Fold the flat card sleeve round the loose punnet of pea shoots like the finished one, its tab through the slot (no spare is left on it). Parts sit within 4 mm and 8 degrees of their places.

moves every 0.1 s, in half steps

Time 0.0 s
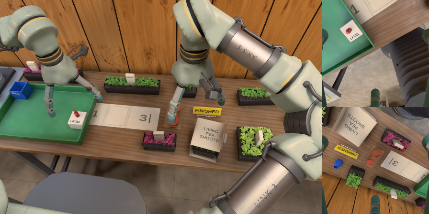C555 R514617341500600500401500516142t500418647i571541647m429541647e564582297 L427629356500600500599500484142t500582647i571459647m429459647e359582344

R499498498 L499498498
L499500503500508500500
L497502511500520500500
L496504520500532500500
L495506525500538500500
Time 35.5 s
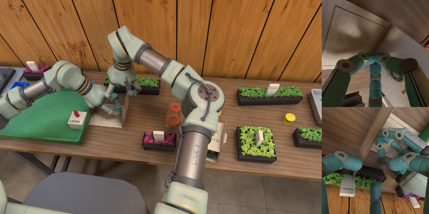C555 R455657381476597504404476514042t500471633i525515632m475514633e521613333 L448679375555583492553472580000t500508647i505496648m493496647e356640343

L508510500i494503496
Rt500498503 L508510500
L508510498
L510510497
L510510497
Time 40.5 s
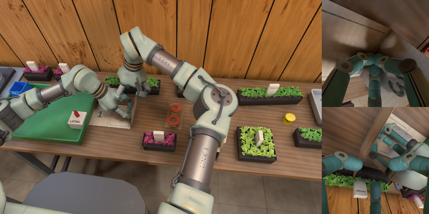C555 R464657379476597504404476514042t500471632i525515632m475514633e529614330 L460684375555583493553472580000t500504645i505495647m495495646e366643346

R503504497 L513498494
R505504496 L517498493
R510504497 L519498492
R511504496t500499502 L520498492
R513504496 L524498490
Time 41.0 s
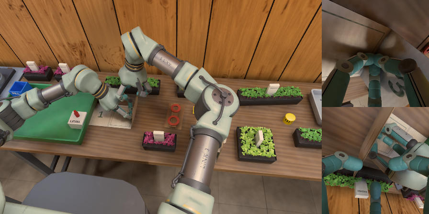C555 R465657379477597504404476514042t500471632i525515632m475514633e530614330 L461684375555583493553472580000t500504645i505495647m495495646e367643346

R513502496 L526498490
R513502496 L529498491
R513502496 L529498491
R513504496 L531498491
R513504496t500500502 L530500489
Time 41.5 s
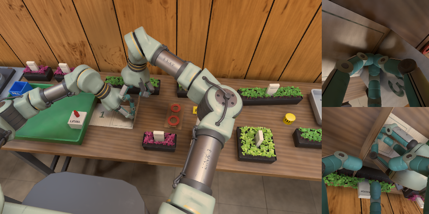C555 R467657379477597504404476514042t500471633i525515632m475514633e532614329 L463684374555583493552472581000t500503645i505495647m495494646e369643346

R515504495 L532500488
R515504495 L534500487
R515504495 L534500487
R515504495 L527500492i473518477
R513504494 L519500494
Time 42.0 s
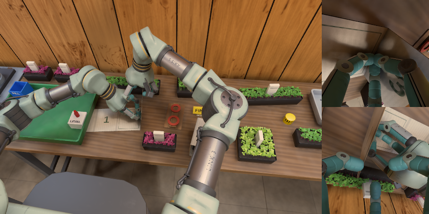C555 R471657379476597504404476514041t500473632i525515632m475514633e534613328 L468684373555583493553472580000t500504645i505495647m494495646e372644347

R511504495t500497502 L515500495
R511504495 L515500495
R513504494 L517500495
R513504494t500497502 L520500496
R515504493 L522500495t500484490i475517480m524515482
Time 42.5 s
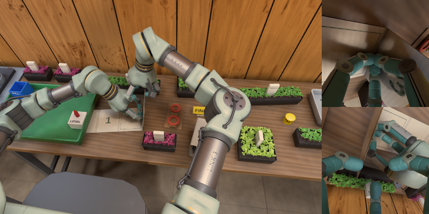C555 R473657378476597504404476514041t500472632i525515632m475514633e536613327 L470684373555583492553472580000t500504645i505495647m494495646e374644347

R515504493t500497502 L520500496t500482488i473518477m526517479
R513504494 L517500495
R513504494 L517500495
R513504496 L517500495
R513504496 L517500495
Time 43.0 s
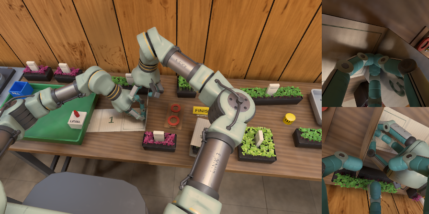C555 R476657378476597504404476513042t500471632i525515632m475514633e538613326 L473684372555583493553472580000t500504645i505495647m494495647e377644348

R513504496 L517500495
R513504494 L517500495
R513504494t500497503 L517500495
R513504494 L517500495
R513504496 L518500497
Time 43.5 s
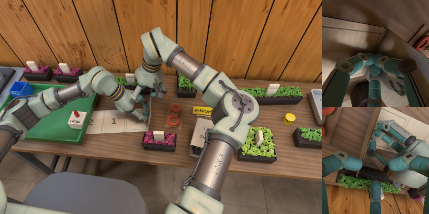C555 R478657377476597504404476514042t500471633i525515632m475514633e540613325 L476684372555583492553472580000t500504645i505495647m494495647e379644348

R513504496 L518500497
R513506496 L518500497
R513506494t500498502 L517500495
R513506494 L517500495
R513504494 L517500495
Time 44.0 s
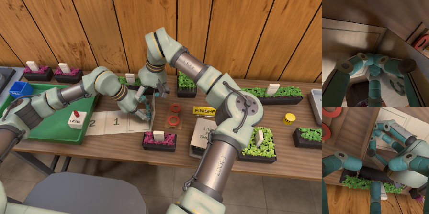C555 R481657377476597504404476513042t500471633i525515632m475514633e542613324 L479684371555583492553472580000t500504645i505495647m494495647e382644348

R513504494 L518500497
R513504494 L518500497
R513504494 L518500497
R513504494 L516500497
R513504494t500499502 L516500497
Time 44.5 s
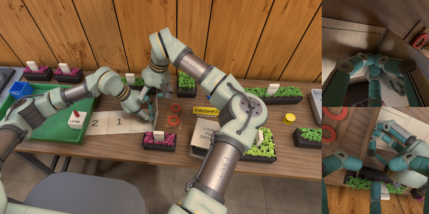C555 R484657377476597504404476513042t500471633i525515632m475514633e544613323 L481684371555583492553472580000t500504645i505495647m494495647e384644348

R511504496 L515500495
R513504496 L517500495
R513504496 L517500495
R513504494 L517500495
R513504494 L517498495
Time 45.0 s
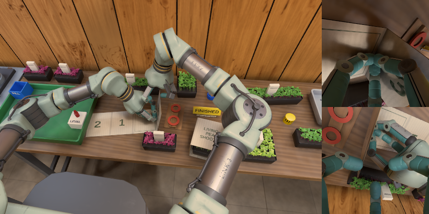C555 R487657376476597504404476513041t500471633i525515632m475514633e546613322 L484684371555583493553472580000t500504645i505495647m494495647e387644348

R511504495 L515498495
R507504496 L511500496
Rt500497502
hold
Lt500487492i479515484m520513485
Lt500494496i487509491m512508492
Lt500500499i495504497m504503498
R501504496 L506498498t500501499i495504497
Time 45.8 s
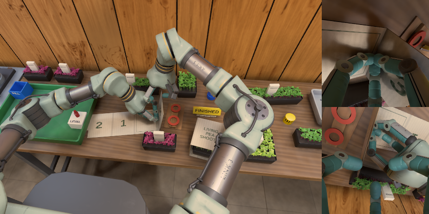C555 R488657376476597504404476513042t500471633i525515632m475514633e547613321 L486684370555583492553472580000t500504645i505494648m493495647e388644349

R505504496 L508498498t500497498i491507494m509506495
R507504496 L512498498t500488494i480513486m518512487
R511504495 L514498498t500481488i472518476m527516478
R513504494 L516498497
R513504494 L517498495m526517479
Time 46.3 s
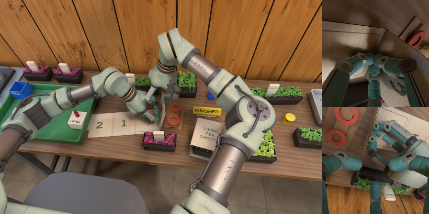C555 R490657376476597504404476513042t500470633i525515632m475514633e548613320 L486684370555583492553472580000t500503644i505495647m494494646e390644349

R513504494 L517498495t500482489
R511504495 L515498495
R509504495t500499502 L511498496
L510498497
R503504495
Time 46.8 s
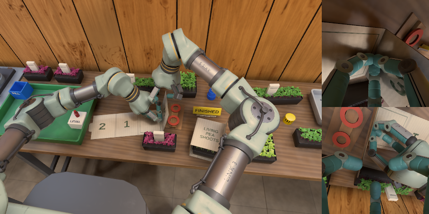C555 R492657376476597504404476513042t500471633i525515632m475514633e549613319 L489684370555583492553472580000t500503645i505494647m494495647e392643349

hold
Rt500498503
hold
hold
R498504494498488501500 L480492496t500490494i479515484m520514485
R496504493498476501500 L456486495501502504500t500523508i511497503m489496504
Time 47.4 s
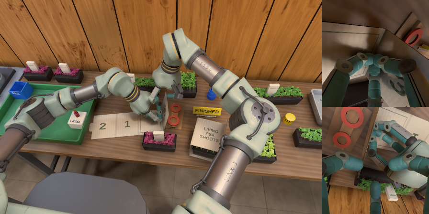C555 R493657375476597504404476512041t500472633i525515632m475514633e549613319 L489684370555583492553472580000t500504645i505495647m494495647e392643349

R495504491498466501500t500497502 L430474497504504511500t500564506i552473504m449472505
R495502489500466500500 L417464496508510520500t500568504i564464500m441466503
R493502492501474502500t500496502 L420460500511514530500t500554496i558467496m445468496
R487502493 L429470501513518536500t500537490i554468488
R480500496 L439476504512520540500t500516494i547472482
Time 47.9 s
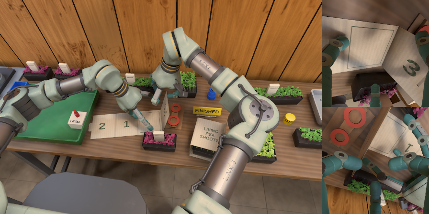C555 R492657374476597499403476494042t500470633i525515632m475514633e548611320 L475677370543590495562475574128t500577649i555469652m434462649e384633352

R472500496 L445476504512520540500t500506498i537478481
R467500495 L455472503510520541500i507496496
R465502494t500498502 L460478500510520539500t500498501i490506506
R471504494e483512512 L471486501509520537500t500498500i484509510
R480504496e485514511 L477494501507518536500i489507506
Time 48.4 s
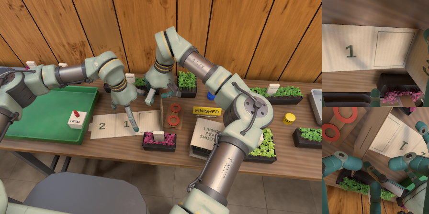C555 R486656374476597499403476493042t500471633i525515632m475514633e546611321 L465674371516599498577489563142t500583647i577456644m429459647e388617354

R497504497t500498502 L485500500505516530500t500499500
R514504498 L491502499505512524500
R529504499500500500500 L495502497503508516500
R536506501
R534506500t500497502
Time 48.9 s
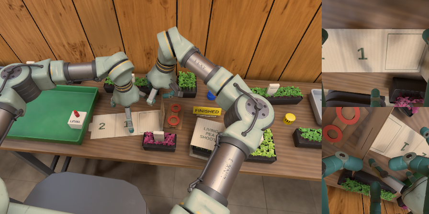C555 R489657374476597498403476493041t500472633i525515632m475514633e547612321 L463675371500600500583500556142t500582647i571459646m429459647e395612354

R527506500
hold
hold
hold
hold
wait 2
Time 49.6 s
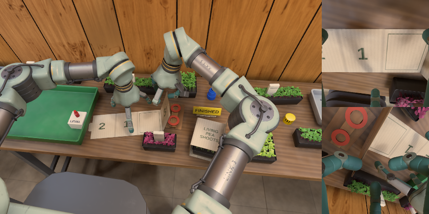C555 R493657374476597498403476493042t500470633i525515632m475514633e549612319 L463675371499600500583500556142t500582647i571459646m429459647e395611354

L497498499
L496500499
hold
Rt500499501
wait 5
Rt500499501
hold
Rt500500501
hold
hold
hold
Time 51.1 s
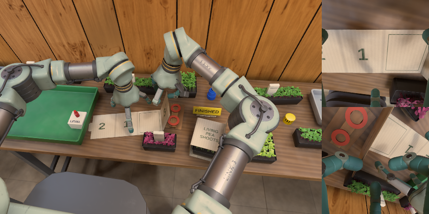C555 R493657374476597498403476493041t500471633i525515632m475514633e549612319 L463675371499600500583500556142t500582647i571459646m429459647e395612354

L495526497
L491552499e496544499
L491566499e495558497
Rt500498502 L493558498e497552497
Rt500498502 L495536497e501532497
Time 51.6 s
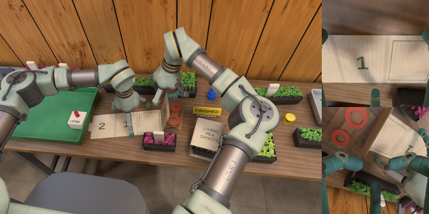C555 R493657374476597498403476493041t500471633i525515632m475514633e549612319 L462684371500600500583501556142t500582647i571459646m429459647e394619354

L497518497e499518498
L497504499501502497500e500506500
hold
Rt500499500
Rt500501499 L499498498500500500500
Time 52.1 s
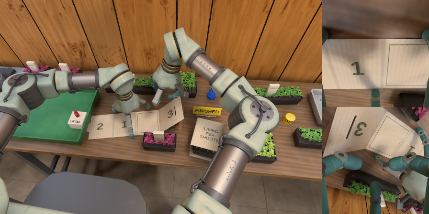C555 R493658374476597498403476493043t500470634i525515632m475514633e549612319 L462686371500600500583500556142t500582647i571459646m429459646e393620353

hold
Rt500501499 Lt500499500i498501500m501501500
Lt500498501i496502502m503502502
L497500499t500494502i491505503m508505503
Lt500490503i486508504m514508504
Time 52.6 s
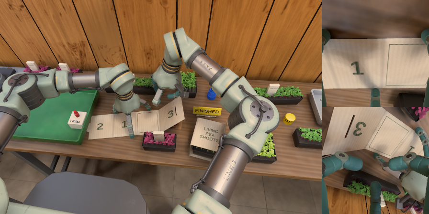C555 R493658374476597498403475493042t500471633i525515632m475514633e549612319 L462686371500600500583500556142t500579647i568461647m431460647e394620353

Lt500494502i492505503m509505503
hold
Lt500496501i494503502m508505502
L501504497500498500500t500495501i492503502m510505503
L507504496500496500500t500494501i491504502m511506503
L508504493500490500500i492504502
